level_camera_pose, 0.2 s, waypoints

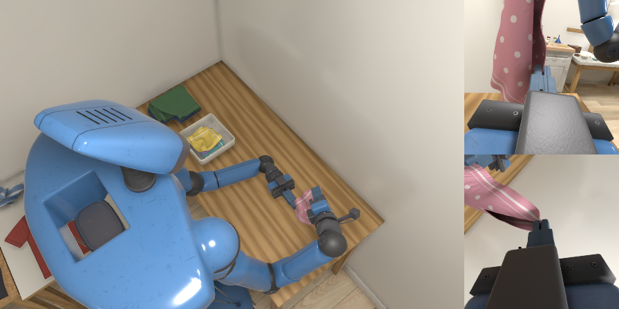R 219 1156 559, -4 40 91, -42 -84 35, 2. L 171 1367 610, 46 -13 -88, -88 5 -47, 2. Base. Camera 2378, -4 85 52, 100 5 0
R555789390496540591458416535002 L543842402546487412412505453002 B500500500

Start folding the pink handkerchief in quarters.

R555791385499540592464414537005 L541841402550496414414510450000
